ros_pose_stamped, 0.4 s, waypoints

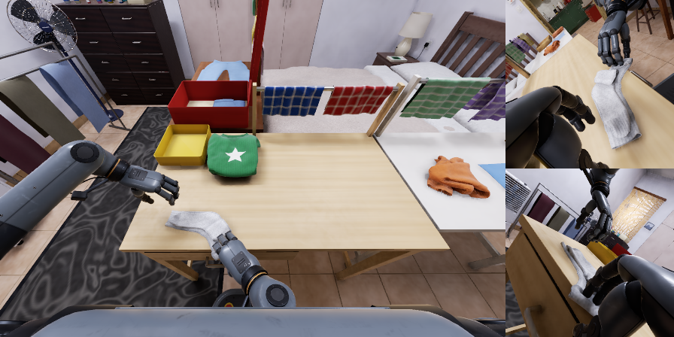R 264 81 789, 34 28 -90, 70 56 44, 35, tips 17 21 123, 26 73 125, 6 73 124, -15 73 121. L 409 296 855, 0 -6 -100, -1 100 -6, 56, tips 17 -10 124, 27 -82 124, 6 -83 125, -16 -83 121. Base. Head 0 50. Camera 127 0 1350, 64 0 -77, 0 -100 0
right_pose: {position: {x: 0.2635, y: 0.0811, z: 0.7887}, orientation: {x: 0.421, y: 0.878, z: 0.207, w: 0.095}}
right_gripper: {position: 0.0354}
right_thumb: {thumb_x: 0.0166, thumb_y: 0.0207, thumb_z: 0.1232}
right_index: {index_x: 0.0259, index_y: 0.0725, index_z: 0.1246}
right_middle: {middle_x: 0.0056, middle_y: 0.0727, middle_z: 0.1244}
right_ring: {ring_x: -0.0149, ring_y: 0.0731, ring_z: 0.1213}
left_pose: {position: {x: 0.4093, y: 0.2960, z: 0.8552}, orientation: {x: -0.006, y: 1.000, z: -0.030, w: 0.001}}
left_gripper: {position: 0.0558}
left_thumb: {thumb_x: 0.0169, thumb_y: -0.0102, thumb_z: 0.1235}
left_index: {index_x: 0.0268, index_y: -0.0822, index_z: 0.1244}
left_middle: {middle_x: 0.0056, middle_y: -0.0827, middle_z: 0.1245}
left_ring: {ring_x: -0.0158, ring_y: -0.0832, ring_z: 0.1206}
base: {forward: 0.0000, left: 0.0000, turn_left: 0.000}
head: {pan: -0.001, tilt: 0.872}

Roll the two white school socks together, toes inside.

right_pose: {position: {x: 0.2681, y: 0.0833, z: 0.7896}, orientation: {x: 0.420, y: 0.866, z: 0.247, w: 0.116}}
right_gripper: {position: 0.0237}
right_thumb: {thumb_x: 0.0168, thumb_y: 0.0268, thumb_z: 0.1229}
right_index: {index_x: 0.0257, index_y: 0.0664, index_z: 0.1244}
right_middle: {middle_x: 0.0056, middle_y: 0.0673, middle_z: 0.1242}
right_ring: {ring_x: -0.0145, ring_y: 0.0656, ring_z: 0.1214}
left_pose: {position: {x: 0.4093, y: 0.2958, z: 0.8553}, orientation: {x: -0.006, y: 1.000, z: -0.030, w: 0.001}}
left_thumb: {thumb_x: 0.0169, thumb_y: -0.0105, thumb_z: 0.1235}
left_index: {index_x: 0.0272, index_y: -0.0817, index_z: 0.1244}
left_middle: {middle_x: 0.0056, middle_y: -0.0830, middle_z: 0.1246}
left_ring: {ring_x: -0.0163, ring_y: -0.0833, ring_z: 0.1206}
base: {forward: 0.0000, left: 0.0003, turn_left: 0.000}
